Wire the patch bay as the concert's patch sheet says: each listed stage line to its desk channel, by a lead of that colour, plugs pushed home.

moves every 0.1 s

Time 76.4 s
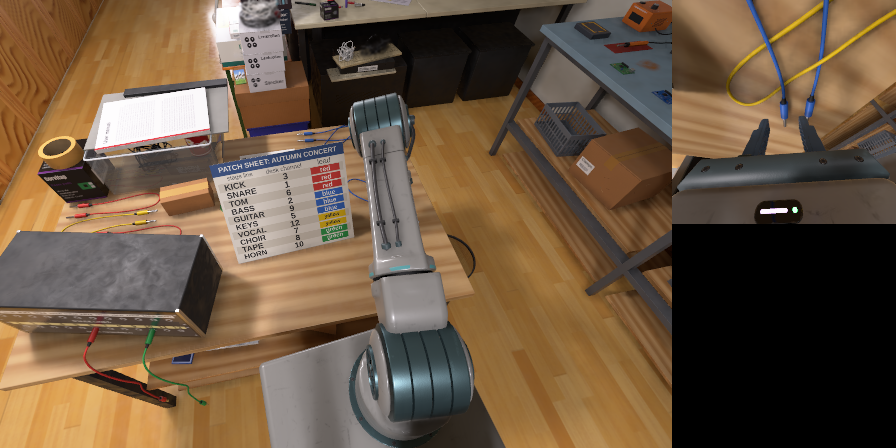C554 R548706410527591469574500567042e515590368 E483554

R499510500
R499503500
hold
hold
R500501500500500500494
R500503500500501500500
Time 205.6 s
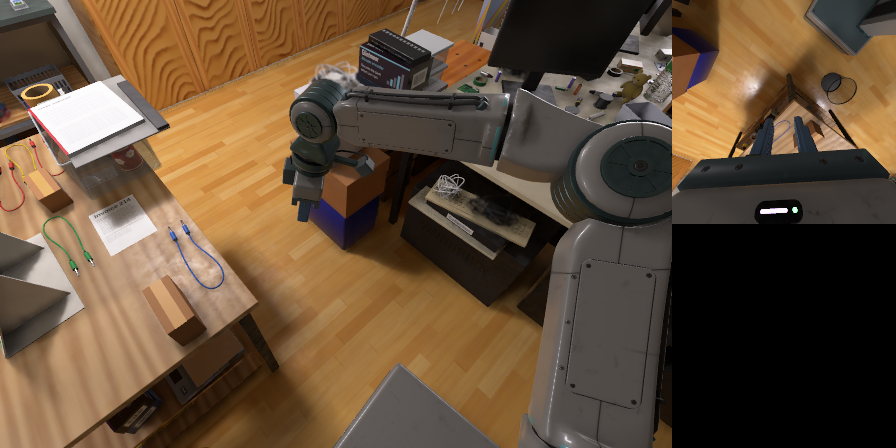C553 R482627353482598501494500400029e568559309 E542553

B504500502
B504500504
B507500510
B513500518
B519501525
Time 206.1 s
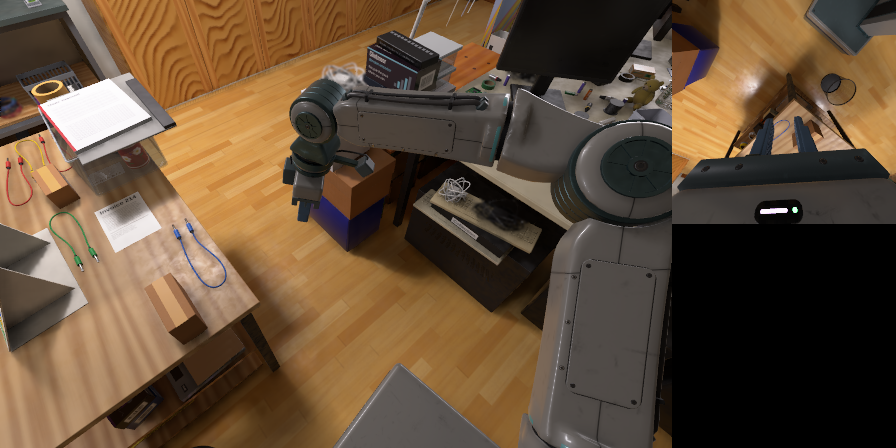C553 R482627353482598501494500400029e568559310 E542553

R500500500 B525501532
R500500500 B530501538
B534501543
R500500500 B539502550
R499500500 B544502556
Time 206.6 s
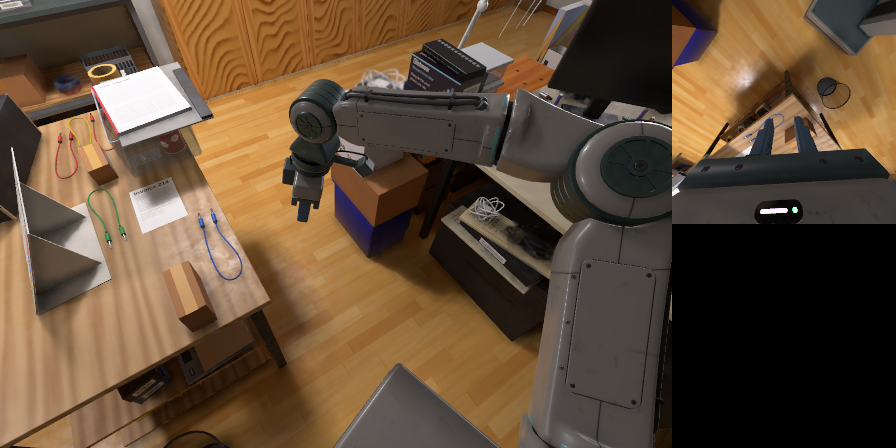C553 R481627353482598501494500400029e568559307 E542553

B548503562
B551503566
B555504571
B558504574
R500500500 B561505578
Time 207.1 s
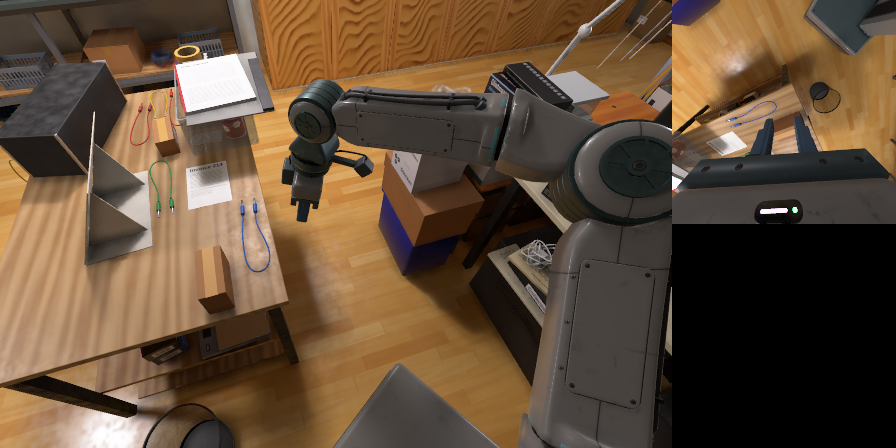C553 R481627353482598501494500400029e568559306 E542553

B563505580
B564505582
B566505584
B567506586
B567506587
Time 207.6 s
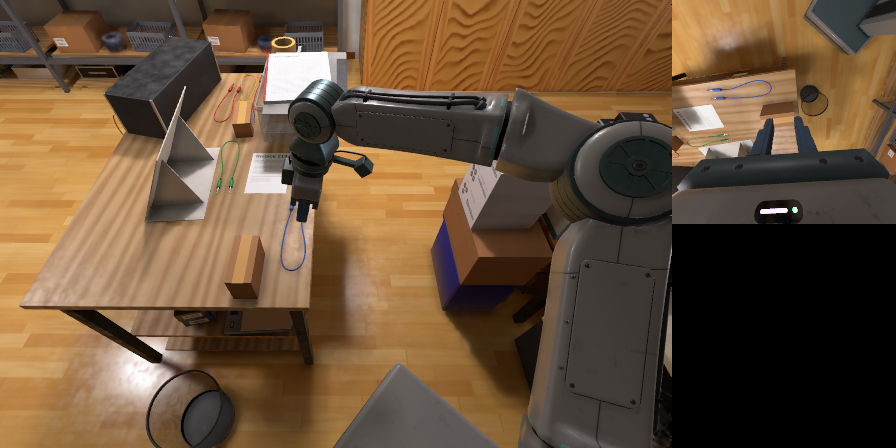C553 R481627353482598501494500400029e568559306 E542553

B567506585
B566506583
B566506583
B564506581
B562505578
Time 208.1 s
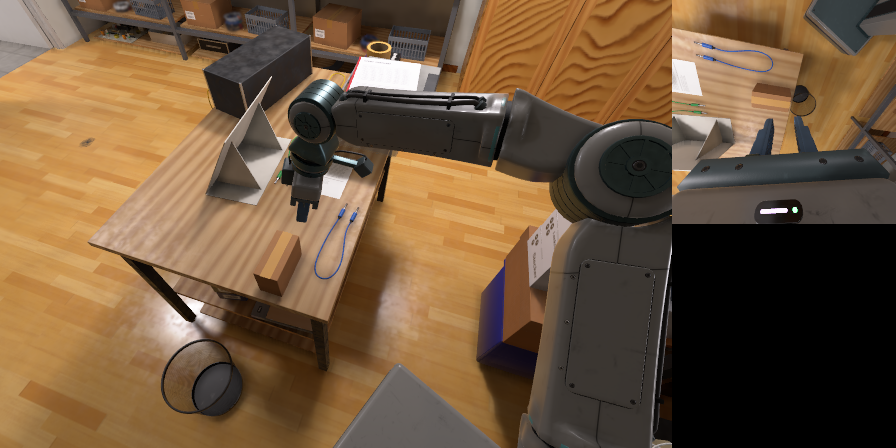C553 R481627353482598501494500400029e568559306 E542553

B559505575
B557505572
B554505568
B550504562
B545503556
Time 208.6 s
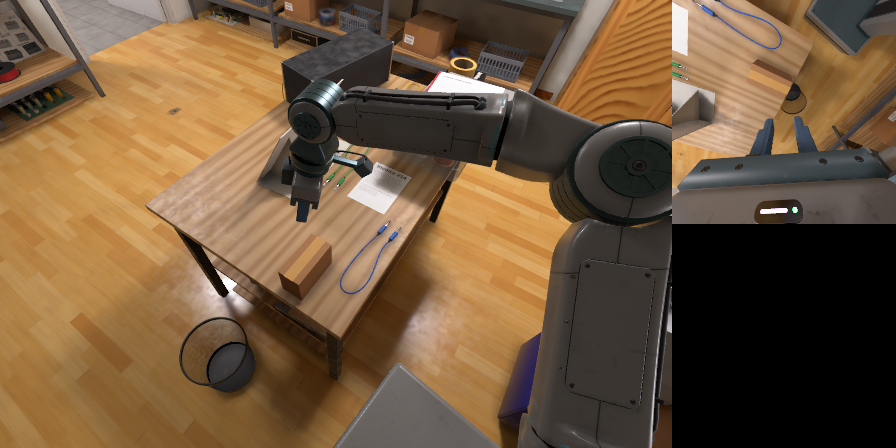C553 R481627353482598501494500400029e568559307 E542553

B541503550
R500500500 B537503544
B533502537
R501500500 B527502529
B522501522
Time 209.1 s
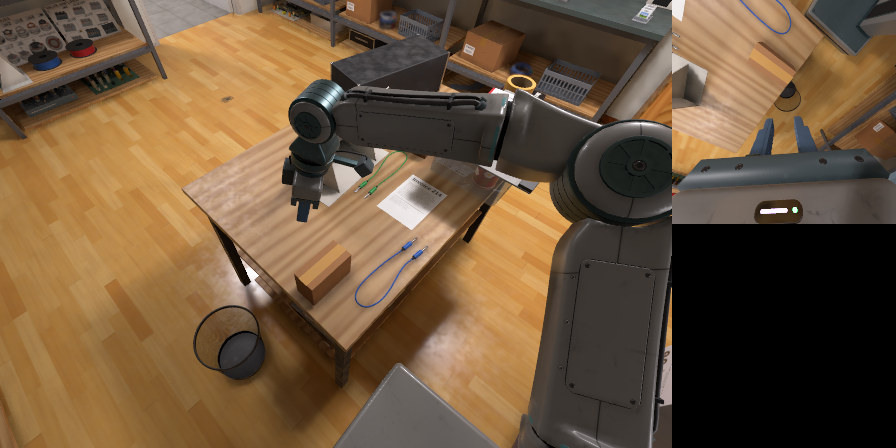C553 R481627353482598501494500400029e567559309 E542553

B516501516
R501499500 B511501510
B505501505
hold
hold
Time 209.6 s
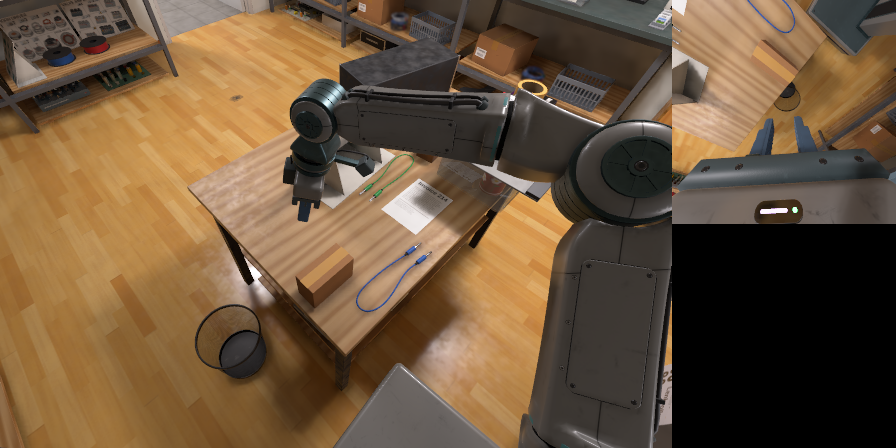C553 R482627353482598501494500400029e568559309 E542553

hold
hold
B500500500
B504500501
B515500504
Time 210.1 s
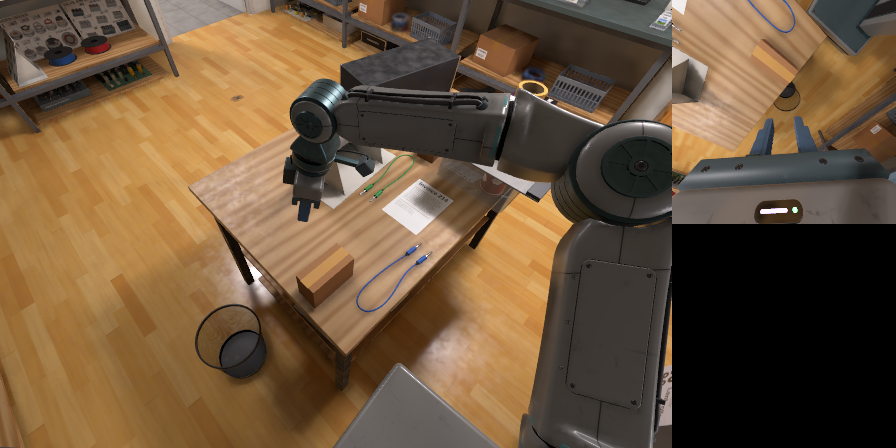C553 R482627353482598501494500400029e568559310 E542553

B530500507
B544500506
B554499505
B560499509
B561499512
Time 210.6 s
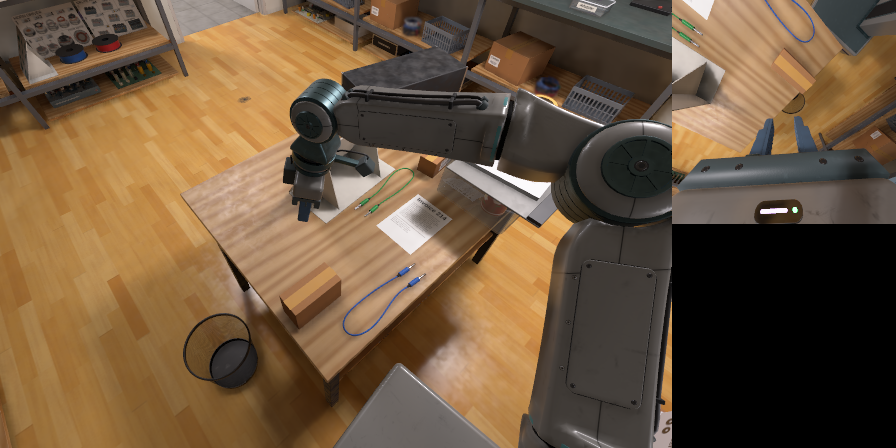C553 R482627353482598501494500400029e566559307 E542553

B557500514
B550499513
B539499510
B526499507
B512499504
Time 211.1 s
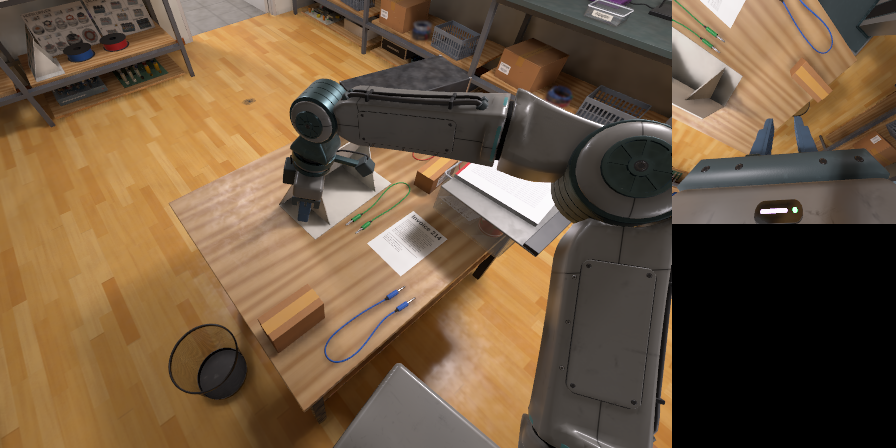C553 R482627353482598501494500400029e567559309 E542553

B510499499
B519499495
B535499490
B548498484
B557498480
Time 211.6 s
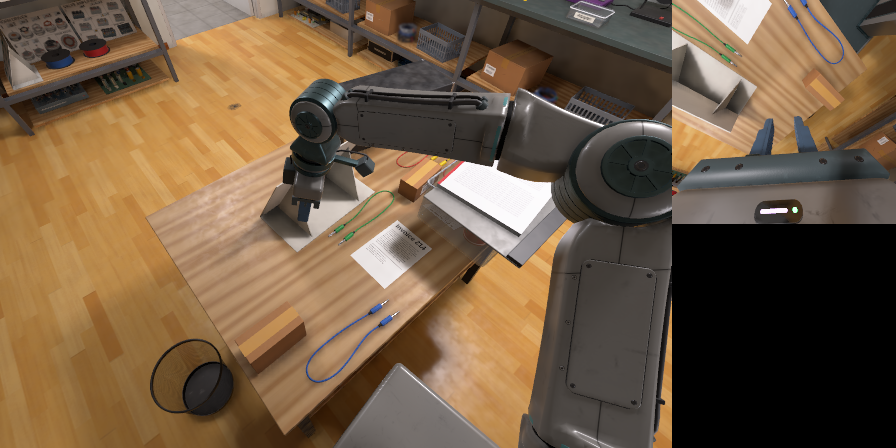C553 R482627353483598501494500400029e565559307 E542553

B560498480
B560498482
B557498482
B549498485
B537499490
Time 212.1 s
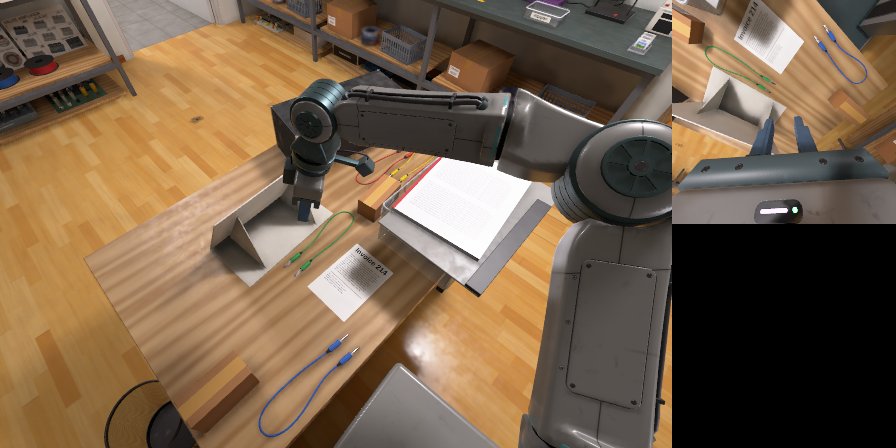C553 R482627353482598501494500400029e565559307 E542553

B523499496
hold
hold
hold
hold
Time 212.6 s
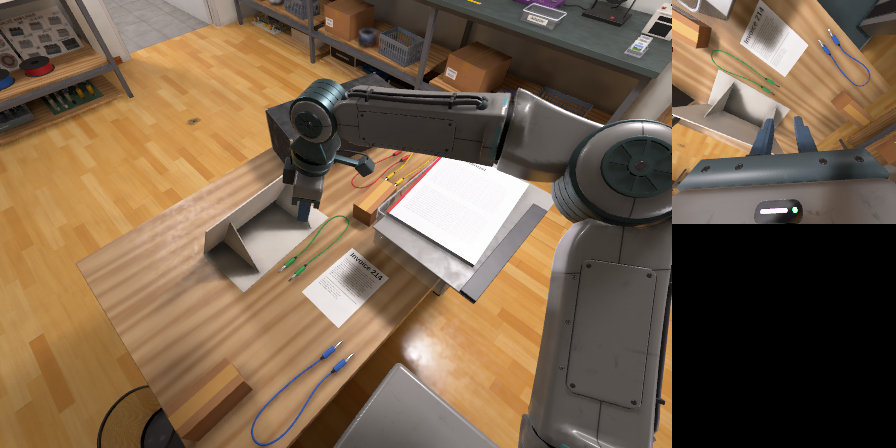C553 R482627353482598501494500400029e568559310 E542553

hold
hold
hold
hold
hold
